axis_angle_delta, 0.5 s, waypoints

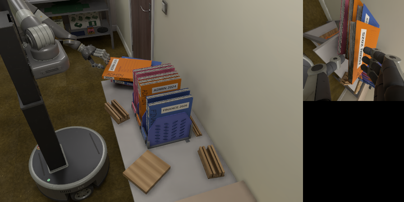R 431 154 155, 65 -48 -59, 48 -34 80, 50, tips 0 -38 176, 30 36 178, 0 36 178, -30 35 178. Base. Camera -14 -1356 1181, 36 65 -67, 88 -48 1

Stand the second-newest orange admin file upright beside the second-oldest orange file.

position: 1.0 -0.9 -1.3; rotation: 0.11 -0.90 -0.43 0.8; gripper: 5.1; thumb: 0.0 0.0 0.0; index: 0.0 0.0 0.0; middle: 0.0 0.0 0.0; ring: 0.0 0.0 0.0
base: 0.0 0.0 0.0
